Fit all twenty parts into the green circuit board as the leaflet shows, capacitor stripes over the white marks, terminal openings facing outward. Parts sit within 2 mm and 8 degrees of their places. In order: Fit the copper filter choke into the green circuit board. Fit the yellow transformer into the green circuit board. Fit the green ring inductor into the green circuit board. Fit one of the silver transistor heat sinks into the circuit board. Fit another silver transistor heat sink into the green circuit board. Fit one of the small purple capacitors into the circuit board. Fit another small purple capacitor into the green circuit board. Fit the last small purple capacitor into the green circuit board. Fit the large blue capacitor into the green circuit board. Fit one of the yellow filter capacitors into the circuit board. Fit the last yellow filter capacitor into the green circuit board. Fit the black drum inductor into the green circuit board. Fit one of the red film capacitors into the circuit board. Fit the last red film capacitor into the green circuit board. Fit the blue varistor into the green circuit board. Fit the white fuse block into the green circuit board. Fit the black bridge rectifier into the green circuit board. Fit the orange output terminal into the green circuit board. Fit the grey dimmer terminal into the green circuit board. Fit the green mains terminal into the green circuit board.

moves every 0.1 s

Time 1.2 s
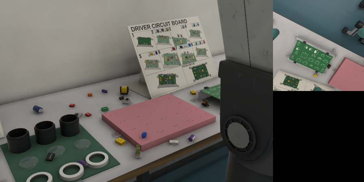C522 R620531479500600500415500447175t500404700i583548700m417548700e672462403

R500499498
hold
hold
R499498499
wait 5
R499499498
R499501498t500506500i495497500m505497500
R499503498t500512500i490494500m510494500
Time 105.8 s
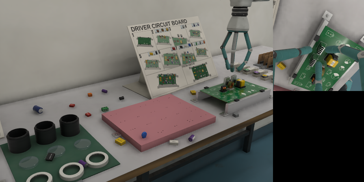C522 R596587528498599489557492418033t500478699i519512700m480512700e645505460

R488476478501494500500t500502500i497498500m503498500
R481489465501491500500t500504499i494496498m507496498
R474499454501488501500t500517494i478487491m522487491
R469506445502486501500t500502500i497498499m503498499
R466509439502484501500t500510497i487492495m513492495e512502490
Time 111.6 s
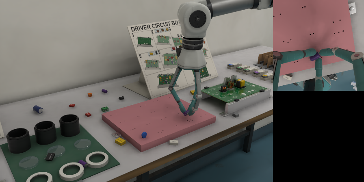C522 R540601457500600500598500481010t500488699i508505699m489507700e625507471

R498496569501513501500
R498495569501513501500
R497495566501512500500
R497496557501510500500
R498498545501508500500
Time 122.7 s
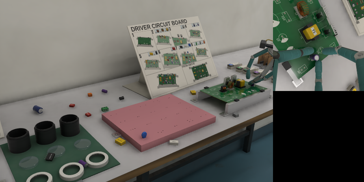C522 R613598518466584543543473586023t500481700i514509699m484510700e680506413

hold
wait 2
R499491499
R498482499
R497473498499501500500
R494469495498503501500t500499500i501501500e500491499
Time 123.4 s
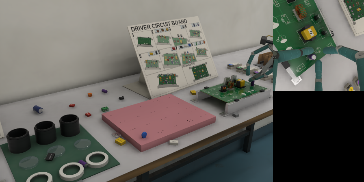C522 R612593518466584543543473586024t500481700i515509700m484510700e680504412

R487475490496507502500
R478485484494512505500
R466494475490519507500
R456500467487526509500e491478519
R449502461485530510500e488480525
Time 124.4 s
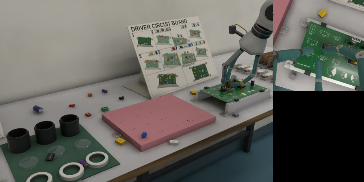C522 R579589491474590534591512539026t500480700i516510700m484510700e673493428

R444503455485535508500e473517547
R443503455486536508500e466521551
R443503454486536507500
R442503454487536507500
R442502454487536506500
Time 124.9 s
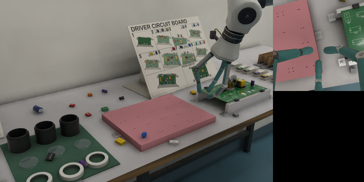C522 R555592471479594527595526484026t500480700i516510700m484510700e656501451

R442502453488537506500
R441502454488537505500
R441502453488537504500
R441502454489537504500
R441502453489537504500e409510527
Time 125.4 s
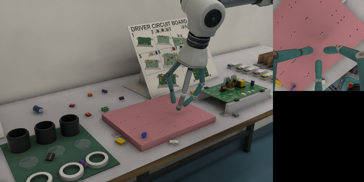C522 R530593451485597519570524432026t500480700i516510700m484510700e620508473

R441502453490537503500
R440501454490538502500
R441502454491538502500
R441502455491538502500
R441502455492538501500
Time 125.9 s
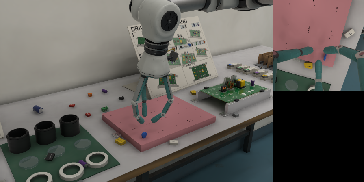C522 R504595431491599512521514403026t500480700i516510700m484510700e579513477

R441501456492538500500e426513484
R441501455492538500500e430512479
R442502456493537500500
R444502458494536499500
R447502460495535499500
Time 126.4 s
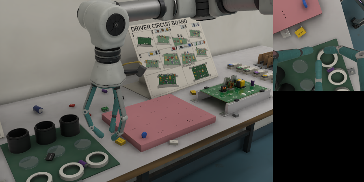C522 R479596412497600505466503406026t500480700i516510700m484510700e547519467

R455504466496530499500
R466508473497523499500
R479513483498514500500
R489516491499508500500
R496513497
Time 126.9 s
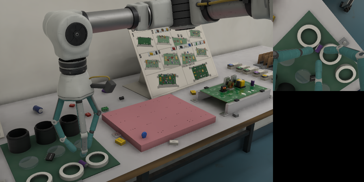C522 R465600401501600501438501422026t500480700i516510700m484510700e533524458

hold
hold
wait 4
R501499498
hold
hold
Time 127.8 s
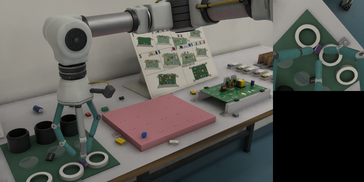C522 R465602401500600500437500422026t500480700i516510700m484510700e533525458

hold
R501504499t500504500i498498500m503498500
R502508498t500506500i496497500m505497500
Rt500506500i496497500
R501504499t500506500i495498500m505497500
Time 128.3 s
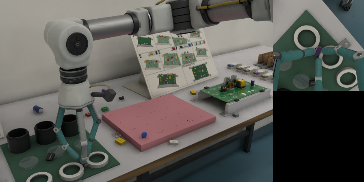C522 R465605401500600500437500422015t500487700i513507700m488507700e533526457

R501505499t500506500i495498500m505497500
R500508499t500506500i495498500m505497500
R498507501t500506500i496497500m505497500
R495504503t500506500i496497500m505497500
R493501505i496497500m504497500
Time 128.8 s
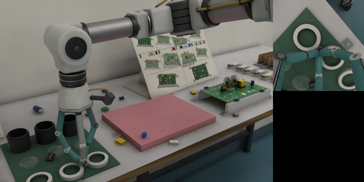C522 R464607402500600500437500422000t500494700i507504700m496504700e533527457

R491501507t500502499i495497500
R489501509t500509496i490494495m509494495
R488501509i491494495
R489501509
R489500508500500501500
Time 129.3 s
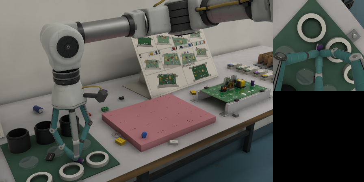C522 R460607405501600500437501422000t500495699i505504699m496503699e532527456

R489500508
R489500508
R489500508
R490500507500500500500
hold
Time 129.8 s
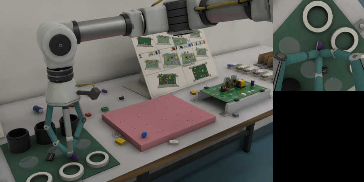C522 R455607409500600500437500422000t500496699i505504699m496503699e531526456

R497499502m508494497
R500495500t500502498i497497498m503497498
R500489499t500493500i505502500m494502500
R500483499t500486500i511505500m488506500
R500482498t500487501i511506501
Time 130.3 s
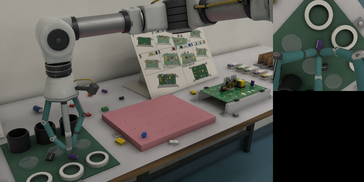C522 R454604410500600500437500422015t500485699i512507699m488507699e530525456

R501487499e499491502
hold
hold
R500498498
hold
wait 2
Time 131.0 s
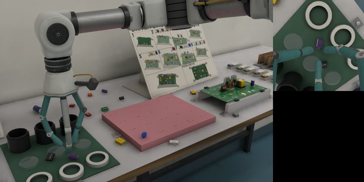C522 R454601410500600500437500422025t500481700i517509699m484509699e530523456

R501495499500499500500
R501491499500496499500
R501493498499490497500
R502498497498482495500
R503504497497475493500
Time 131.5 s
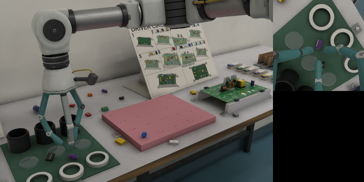C522 R455600409504600499449501414025t500481700i517509699m484509699e529522456

R504506497495469492500
R506507497494466492500
R506507496493465492500
R506507497492466492500
R506506497491467493500
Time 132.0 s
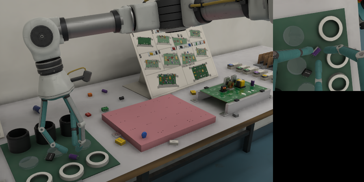C522 R458603408518598494496495400025t500481700i517509699m484509699e525524452

R505505498492473494500
R505503499494480496500
R503501499497488498500
hold
hold
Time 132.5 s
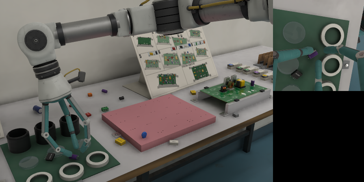C522 R460604408525597492519487403025t500481700i517509699m484509699e523525450

R500499499500500500500
hold
hold
R501505498
R501510498
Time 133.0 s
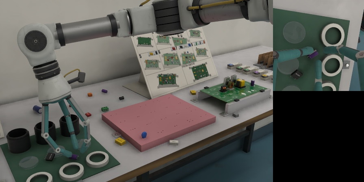C522 R460605408525597492519487403025t500481700i517509699m484509699e523525450

R501513498
R500511499t500503500i498499500m502499500
R500507499t500506500i496498500m504498500
Ri496498500
Rt500505500i496498500m504498500
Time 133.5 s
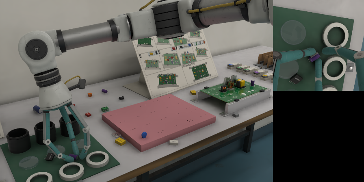C522 R460609408525597492519487403016t500486700i513508699m487508699e523527449

Rt500501500i499500500m501500500
Rt500503499i498499499m502498499
Rt500503499i497498499m503498499
hold
hold
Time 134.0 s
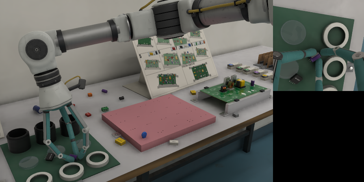C522 R460609408525597492519487403012t500488699i509505699m488508699e523527449

R501492499m502497499
R501485499
R502477500
R504474503500499500500
R511479511499497501500
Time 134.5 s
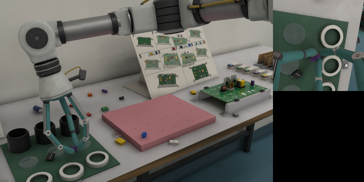C522 R461602409524597492520487403011t500488699i509505698m488508699e524524450

R520487520499494502500
R532494533498490503500
R541497543498487504500
R547498550498485505500
R550498553498484505500
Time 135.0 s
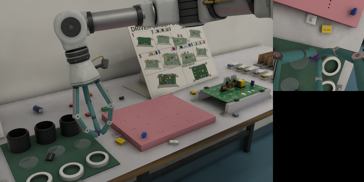C522 R475600426520598493537486408011t500488699i509505698m488508699e541522463

R551497553499484505500
R551497553499484505500
R551497553499484505500
R551498553499484504500
R550498553500484504500
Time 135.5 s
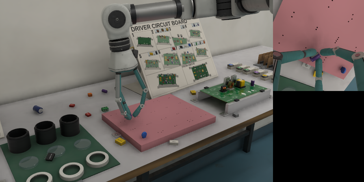C522 R497600450513599495559488420011t500488699i509505698m488508699e570519475

R550498553500483504500
R550497554500483505500
R550497554500483505500e566487500
R551498554501484505500e562484497
R550498553501484504500
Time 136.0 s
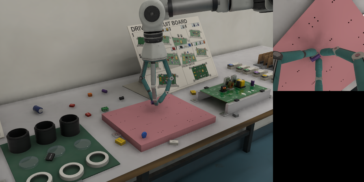C522 R518599475507600498577493437011t500488699i509505698m488508699e599513477

R550498553501484504500
R548497552501484504500
R543497545501486504500
R535499536502488503500
R523503524502492502500
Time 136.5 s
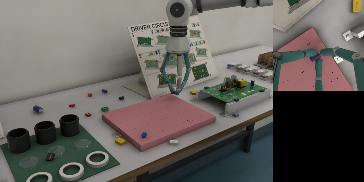C522 R536599495501600500589499455011t500488699i509505698m488508699e619509473

R514507514501495501500
R506506505
hold
hold
hold
R500506499
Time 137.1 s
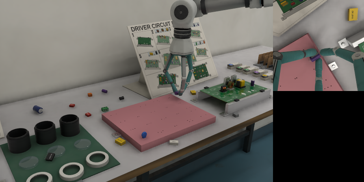C522 R539601498500600500590500457011t500488699i509505698m488508699e622509472

R500512499500500501500
R500511499
Rt500501500m502498499
Rm501499500
Rt500499500m499500500
